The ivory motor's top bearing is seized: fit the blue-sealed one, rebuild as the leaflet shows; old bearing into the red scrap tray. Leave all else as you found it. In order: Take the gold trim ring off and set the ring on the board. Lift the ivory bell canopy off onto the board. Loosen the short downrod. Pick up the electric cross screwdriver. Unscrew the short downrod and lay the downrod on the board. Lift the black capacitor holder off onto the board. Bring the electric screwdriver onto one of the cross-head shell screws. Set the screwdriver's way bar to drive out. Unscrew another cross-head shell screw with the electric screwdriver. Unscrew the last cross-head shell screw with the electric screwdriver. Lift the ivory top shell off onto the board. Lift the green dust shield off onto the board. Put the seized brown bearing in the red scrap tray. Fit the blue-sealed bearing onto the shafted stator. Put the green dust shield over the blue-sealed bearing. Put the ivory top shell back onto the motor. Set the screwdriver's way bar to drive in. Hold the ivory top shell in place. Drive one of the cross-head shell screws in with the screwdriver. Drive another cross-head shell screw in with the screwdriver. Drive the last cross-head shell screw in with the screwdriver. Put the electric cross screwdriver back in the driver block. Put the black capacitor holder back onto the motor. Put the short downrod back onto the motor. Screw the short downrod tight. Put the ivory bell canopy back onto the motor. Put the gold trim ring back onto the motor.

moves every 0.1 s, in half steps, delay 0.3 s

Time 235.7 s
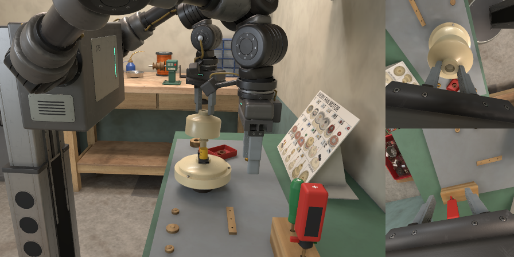C518 R526565395500600500504500600064e472483369 L508568491500600500421500561035e505475549

L501554502e514532488
L500548500e512530489
L500536500
L500522500
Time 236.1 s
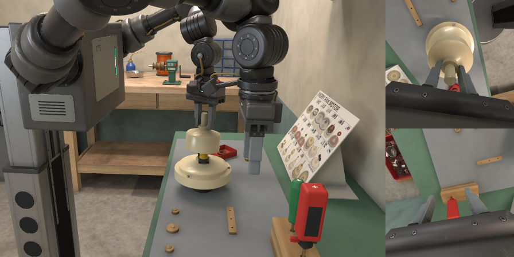C518 R527565394500600500504500600064e472483369 L508580491500600500421500561035e508482547

L500510500
hold
hold
hold
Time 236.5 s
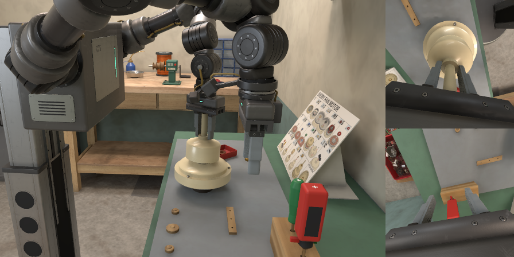C518 R527565394500600500504500600064e472483369 L509586490500600500420500561035e510487545

L501504502500500500511
hold
hold
hold
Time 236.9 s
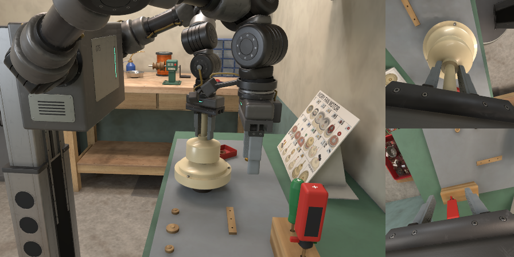C518 R527565394500600500504500600064e472483369 L508587490500600500420500561035e510487545

L500496500
L498486501
L498470501
L500444500
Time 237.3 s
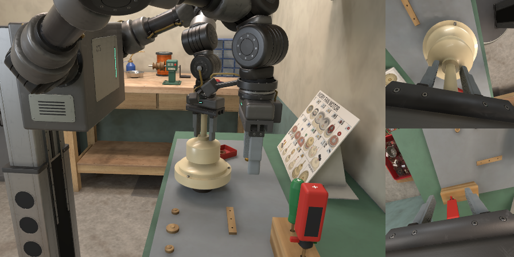C518 R527565394500600500504500600064e472483369 L509587491501600500420500561046e510487545

L500420500
L500406500
L501408502
L509434513
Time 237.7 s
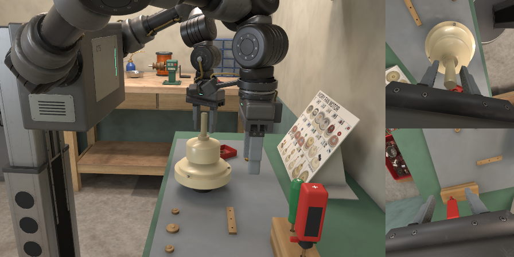C518 R527565394500600500504500600064e472483370 L509579491501600500420500561046e509483546

L519470524
L533512539
L543542550
L548564561
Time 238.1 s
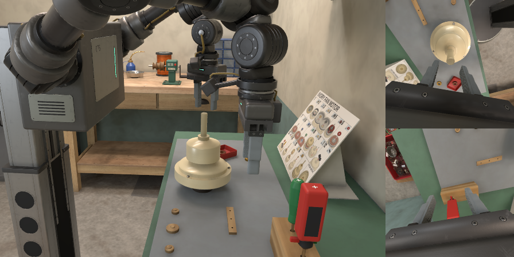C518 R526565394500600500504500600064e472483370 L509563492501600500421501561046e503472551

L550572564500500500503e526542543
L553574565
L554574567
L554574567
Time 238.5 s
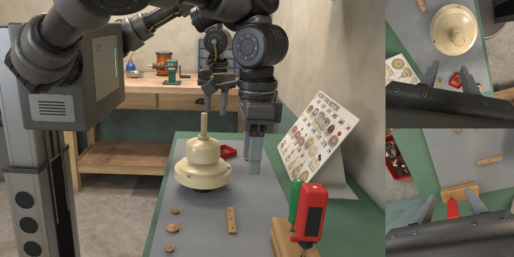C518 R527565395500600500504500600064e472483369 L520574504500600500421500561046e508479560

L554574567
L555572564
L555574564
L553572565
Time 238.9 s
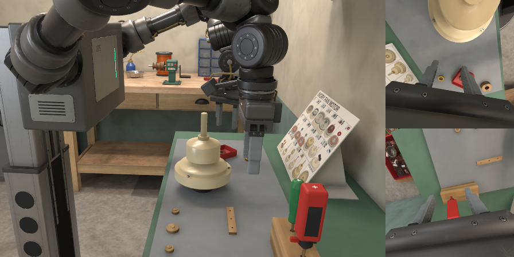C518 R527565395500600500504500600064e472483369 L531589518500600500421500561049e513489569

L554574567500500500503e514566540
L554572567e512570537
L553572565e508562529
L551568562
